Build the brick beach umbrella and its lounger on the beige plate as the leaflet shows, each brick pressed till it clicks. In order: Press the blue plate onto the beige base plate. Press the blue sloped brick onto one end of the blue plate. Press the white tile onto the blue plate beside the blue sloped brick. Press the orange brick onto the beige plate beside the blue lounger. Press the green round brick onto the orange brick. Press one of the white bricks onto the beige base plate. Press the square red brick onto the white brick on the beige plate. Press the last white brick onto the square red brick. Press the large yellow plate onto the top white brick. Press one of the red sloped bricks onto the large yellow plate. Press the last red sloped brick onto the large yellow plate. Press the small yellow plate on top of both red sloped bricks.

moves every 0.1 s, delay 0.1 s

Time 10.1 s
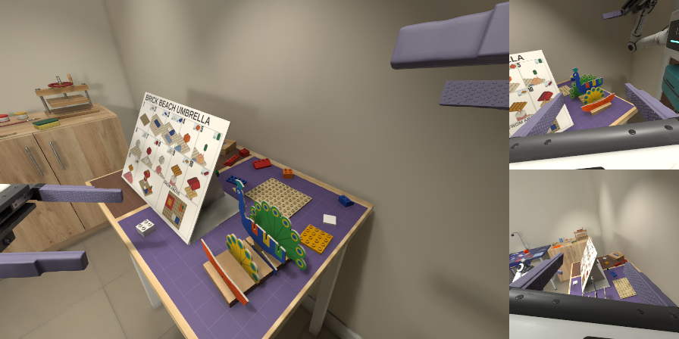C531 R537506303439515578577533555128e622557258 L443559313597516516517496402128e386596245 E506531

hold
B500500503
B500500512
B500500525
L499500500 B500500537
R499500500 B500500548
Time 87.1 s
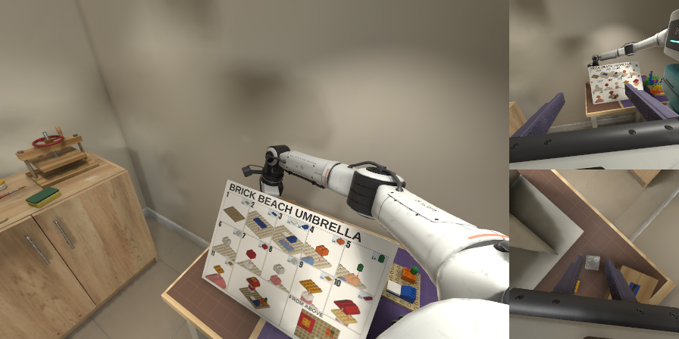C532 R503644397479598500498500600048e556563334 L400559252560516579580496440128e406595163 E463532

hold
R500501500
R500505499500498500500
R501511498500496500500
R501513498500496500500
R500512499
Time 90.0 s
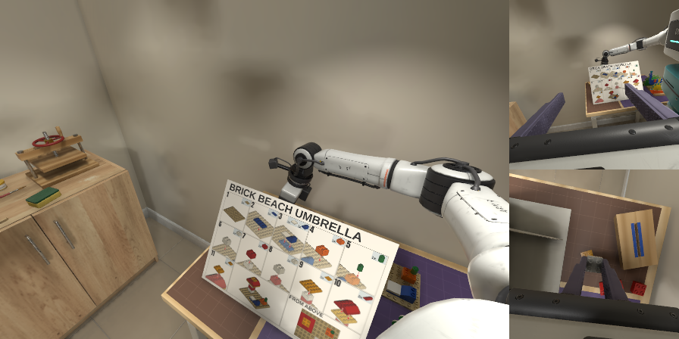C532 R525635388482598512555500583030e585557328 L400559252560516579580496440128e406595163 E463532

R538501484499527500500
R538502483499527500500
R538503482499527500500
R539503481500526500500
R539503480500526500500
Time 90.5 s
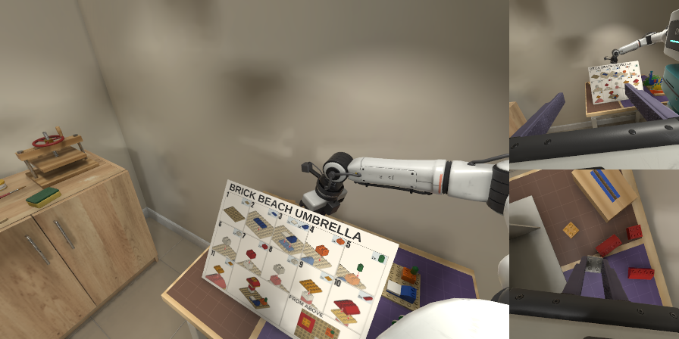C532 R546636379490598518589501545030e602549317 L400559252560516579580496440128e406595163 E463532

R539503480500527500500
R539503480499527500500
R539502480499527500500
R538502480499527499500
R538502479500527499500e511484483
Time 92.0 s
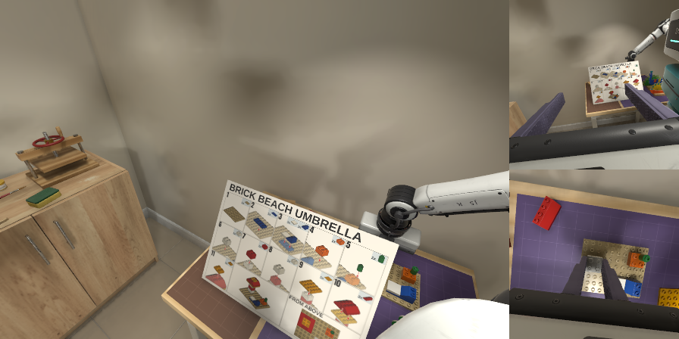C532 R588644357512598517584500445030e617530300 L400559252560516579580496440128e406595163 E463532

R500503501
R501506502500501500500
R502507502
R502507502
R501506501
R500504501
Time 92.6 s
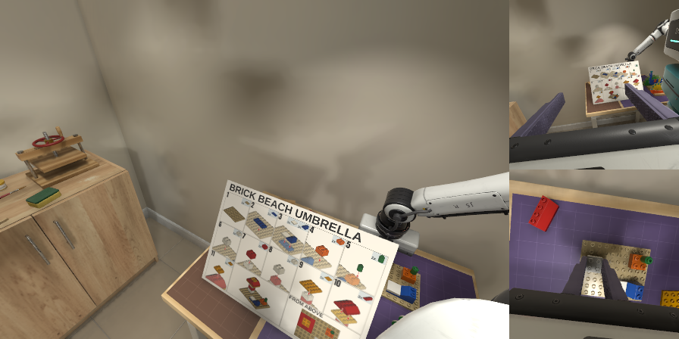C532 R589647357512598517583500445030e616532301 L400559252560516579580496440128e406595163 E463532

R500502501
R500501502
R499501501
R497501499
R499501498
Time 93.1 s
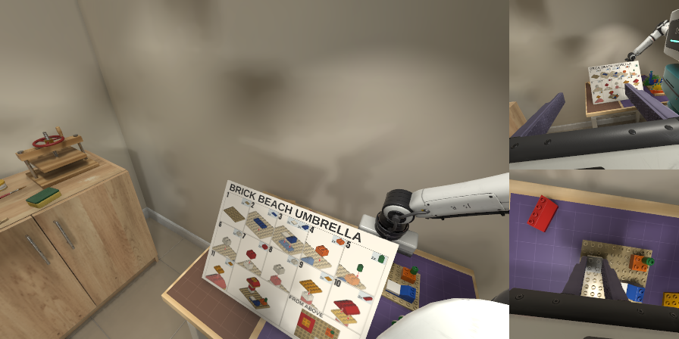C532 R589648358512598517583499445030e616532302 L400559252560516579580496440128e406595163 E463532

R501502497
R502504498
R501506499
R501508499
R501510498
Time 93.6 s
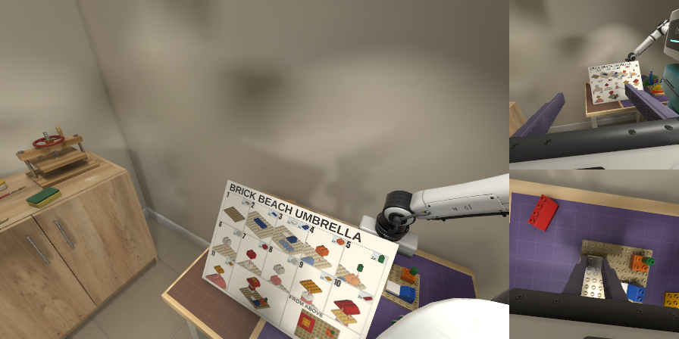C532 R589649358512598518583500445030e616532302 L400559252560516579580496440128e406596163 E463532

hold
R501507498
R501504499
R501501500
hold
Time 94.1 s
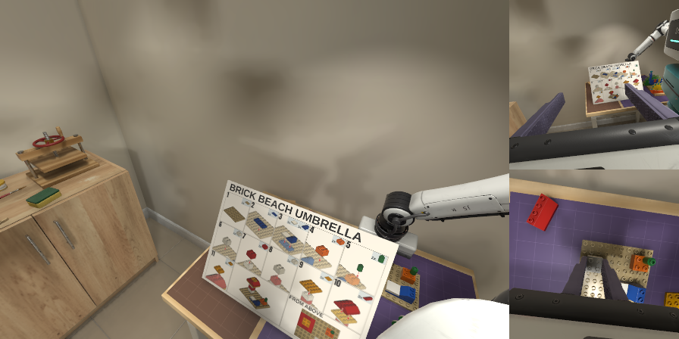C532 R589649357512598518583500445030e616533302 L400559252560516579580496440128e406596163 E463532

hold
hold
R501501500500500500518
hold
hold
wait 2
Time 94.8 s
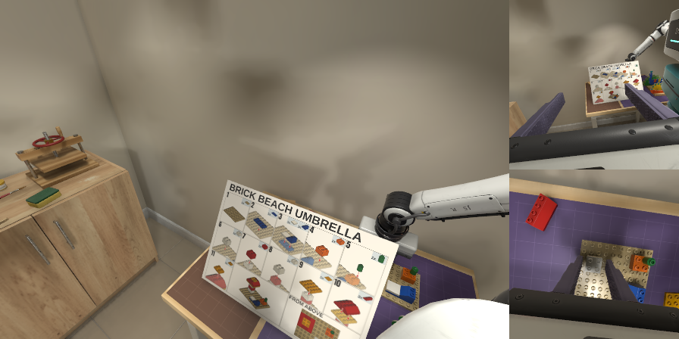C532 R589649357512598517583500445048e615533302 L400559252560516579580496440128e406595163 E463532

hold
R500495500
R500486500
R498476503500497500500
R495467507501491500500
R489468516501485499500
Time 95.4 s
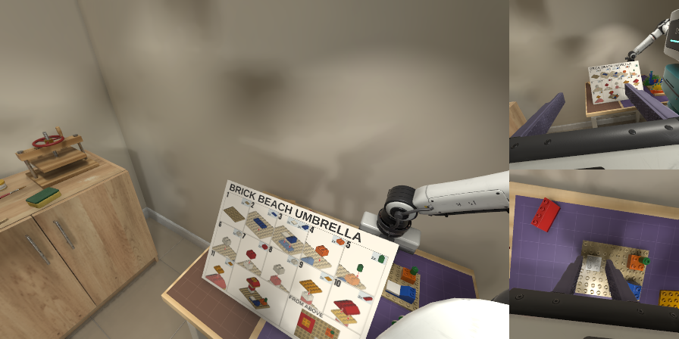C532 R589644358511598518584500446048e616530300 L400559252560516579580496440128e406595163 E463532

R482476526502479499500
R477486535502475499500
R475494538503473499500
R475498539503473500500
R474499539503473500500
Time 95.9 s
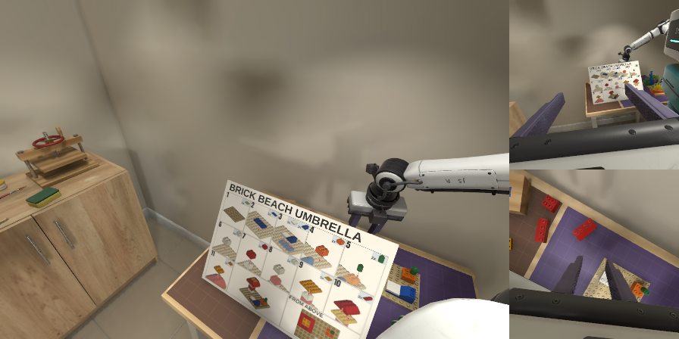C532 R579632373504597525599500484048e615532302 L400559252560516579580496440128e406595163 E463532

R474499540503473500500
R474499540503474500500
R474499539504474501500
R474500539504473501500
R476504538503474501500
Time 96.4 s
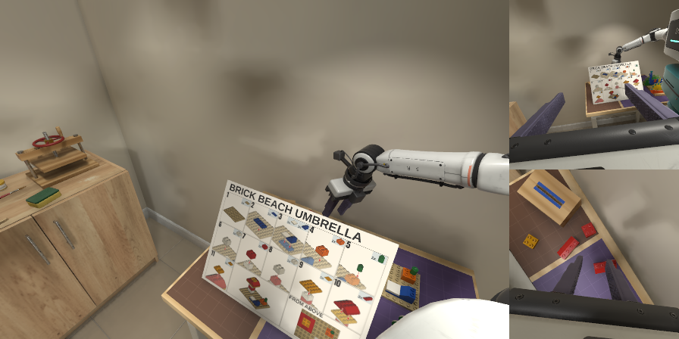C532 R565632394490595528594500533048e607544313 L400559252560516579580496440128e406595163 E463532

R478511535502476501500
R483518527502481501500e470518519
R490526517502487501500e476516512
R496524509502493500500e485514505
R499518502e493508502
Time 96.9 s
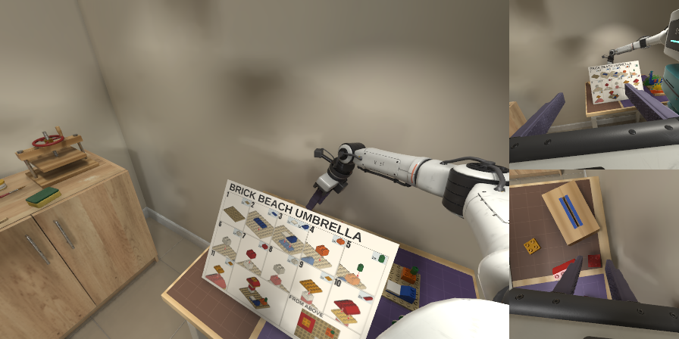C532 R554639410477594524574501567048e591556324 L400559252560516579580496440128e406595163 E463532

R500508501
R501502500
hold
hold
hold
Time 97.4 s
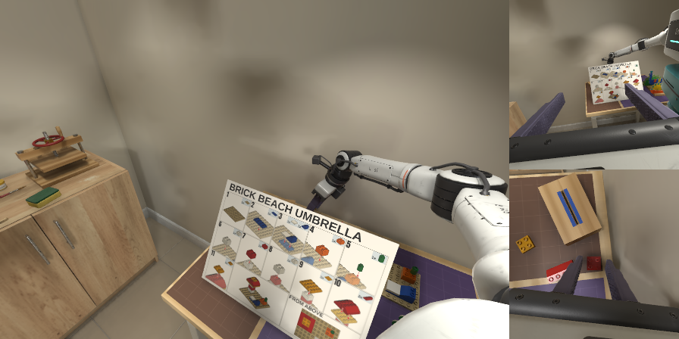C532 R554644411477594525573500568048e589559325 L400559252560516579580496440128e406595163 E463532

R499506499500498500491
R498512498500495500500
R498514498500495500500
R499513498
R500509499
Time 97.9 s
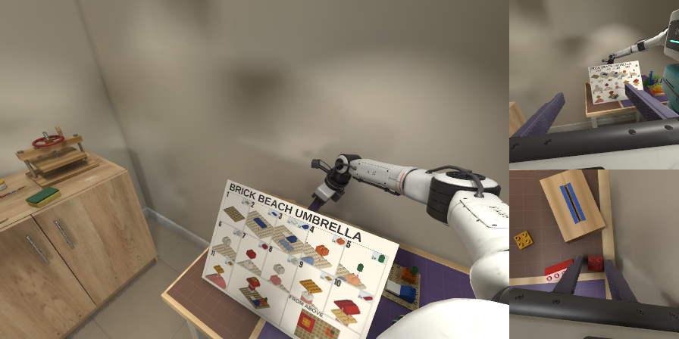C532 R553648410475594523569500572048e588561325 L400559252560516579580496440128e406595163 E463532

R500506500
hold
hold
hold
R500500500500499500461
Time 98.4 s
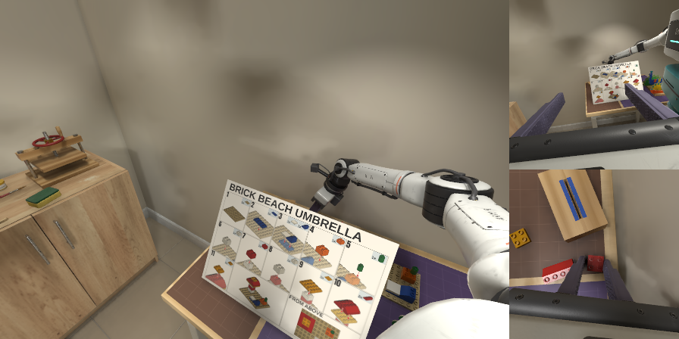C532 R553651410475594523569500572039e587562326 L400559252560516579580496440128e406595163 E463532

hold
hold
hold
hold
hold
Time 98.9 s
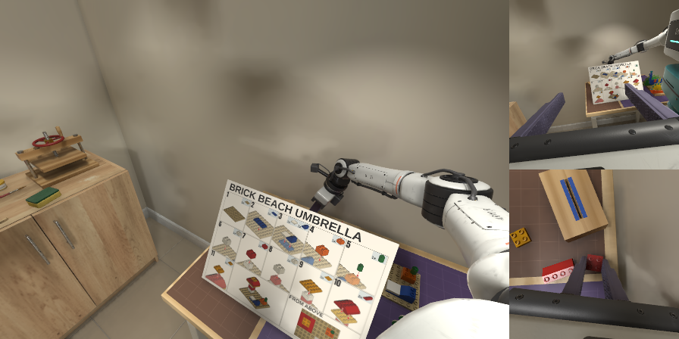C532 R553651410475594523568500573031e586562326 L400559252560516579580496440128e406595163 E463532

R500499500
R500492500500501500500
R499483499500503500500
R495474494500507500500
R491467490500512500500
R486463484500517500500
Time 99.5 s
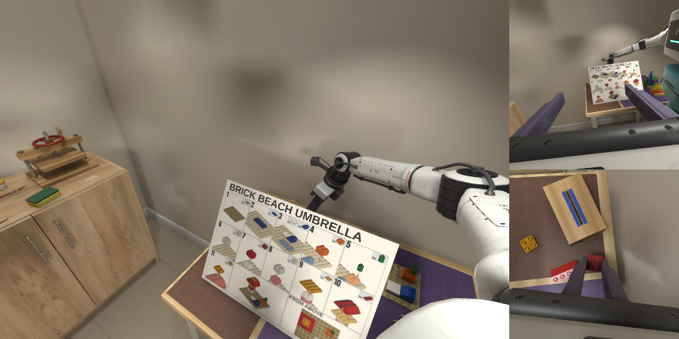C532 R552642409477594526574500567031e591558324 L400559252560516579580496440128e406595163 E463532

R482462480499520500500
R481461478499521500500
R481461478499522501500
R482463480500522501500
R483465481500520500500
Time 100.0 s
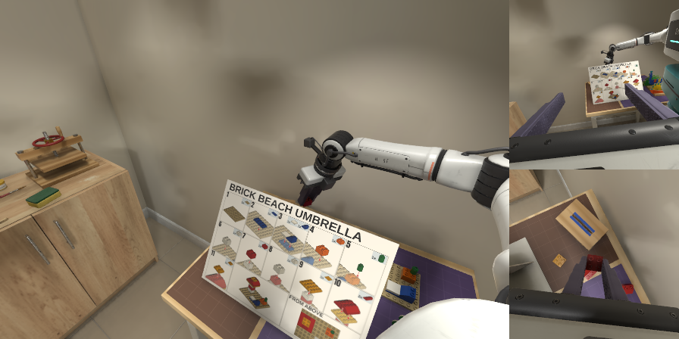C532 R542621398488594532594500534031e599549320 L400559252560516579580496440128e406595163 E463532

R485471483499516500500
R487478486499512501500
R491486490499507501500
R494493494500503500500
R497497497
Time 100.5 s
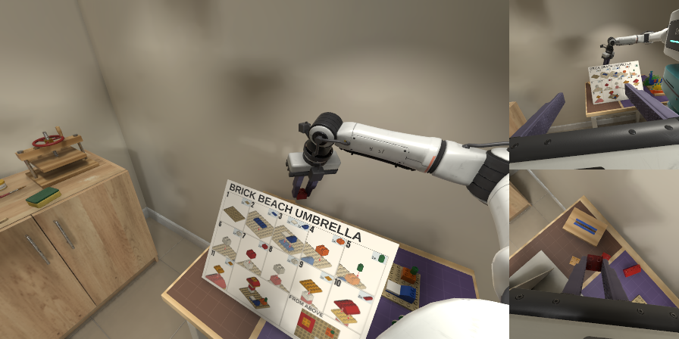C532 R536608390496594534599500512031e598547321 L400559252560516579580496440128e406595163 E463532

hold
hold
hold
B500500496
B500500485
B500500469
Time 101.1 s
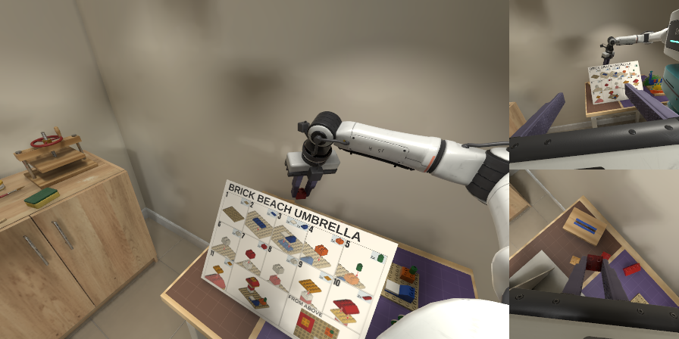C532 R535608390496594534599500512031e597547322 L400559252560516579580496440128e406595162 E463532

R501501500 L501500501 B500500455
R502501500 B500500443
B500500435
R501500500 L500500501 B500500432
B500500433
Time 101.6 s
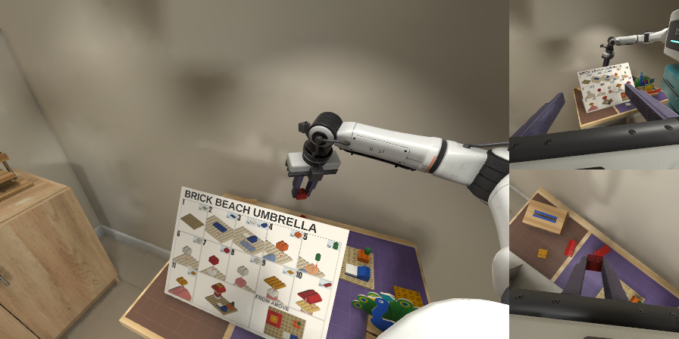C532 R536608390496594534599500512031e595547324 L400559252560516579580496440128e407595160 E463532

B500500438
B500500447
L500500499 B500500459
R499500500 B500500474
L499500499 B500500489
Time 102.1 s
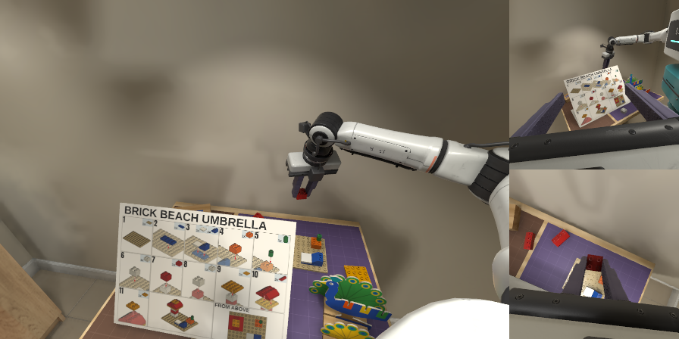C532 R536608390496594534599500512031e597547322 L400559253560517578580496440128e406595162 E463532

R498499500 L499500499
R498499500
hold
hold
hold
R496508495500502500500
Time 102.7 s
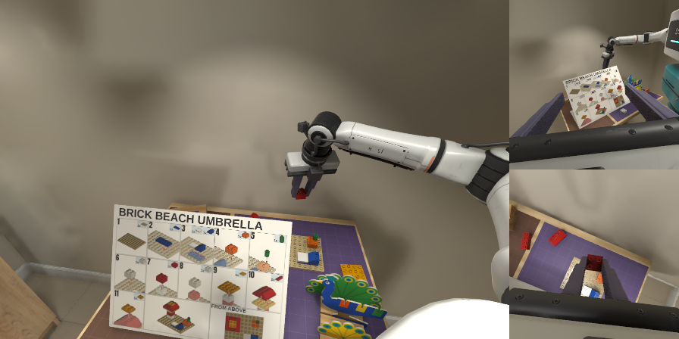C532 R535608390496594534599500512031e598547321 L400559252560516579580496440128e406595163 E463532

R491518490500505500500
R486524484500510500500
R483528481500514500500
R481533480500515500500
R483537481499514500500
